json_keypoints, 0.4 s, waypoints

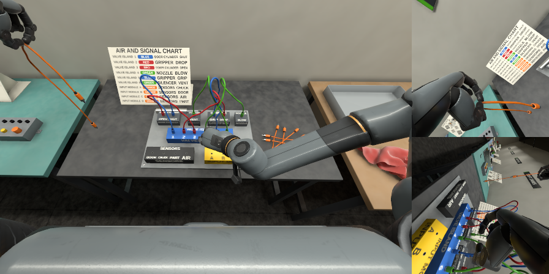R 448 -33 197, 67 -16 -73, 29 96 6, 9, tips 18 28 107, 26 64 109, 6 44 75, -13 40 66. L 549 472 493, 0 34 -94, -100 -2 -1, 0, tips 18 -38 108, 24 -52 109, 6 -45 63, -14 -43 56. Base. Head 0 57. Camera 120 0 714, 54 0 -84, 0 -100 0
{"right": {"points": [368.1, -14.6, 284.7, 444.0, -47.5, 196.6, 452.4, -19.3, 198.2], "thumb": [17.6, 28.2, 107.3], "index": [25.6, 64.5, 108.6], "middle": [5.6, 43.9, 74.5], "ring": [-13.1, 40.0, 66.5]}, "left": {"points": [548.9, 431.2, 605.6, 538.7, 472.1, 492.8, 558.7, 472.5, 493.0], "thumb": [17.7, -38.1, 107.7], "index": [24.4, -52.1, 109.0], "middle": [5.6, -45.0, 63.0], "ring": [-13.5, -42.6, 56.2]}, "base": [0.0, 0.0, 0.000], "head": [-0.001, 0.999]}

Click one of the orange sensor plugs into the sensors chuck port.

{"right": {"points": [367.8, -14.8, 284.7, 443.7, -47.8, 196.5, 452.1, -19.4, 198.2], "thumb": [17.5, 28.4, 107.3], "index": [25.4, 64.6, 108.6], "middle": [5.6, 43.8, 74.1], "ring": [-13.3, 39.9, 66.5]}, "left": {"points": [548.8, 431.1, 605.8, 538.4, 472.0, 493.0, 558.9, 472.4, 493.2], "thumb": [17.7, -44.3, 105.0], "index": [23.6, -47.0, 105.8], "middle": [5.6, -45.1, 62.9], "ring": [-13.4, -42.6, 56.2]}}
